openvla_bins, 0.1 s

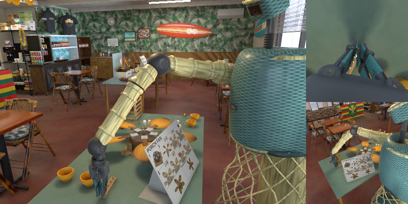R -245 420 1046, 2 96 28, -99 -3 15, 9. Base. Camera 1491, -2 -96 -27

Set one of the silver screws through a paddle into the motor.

130 114 133 128 119 126 0 128 128 128
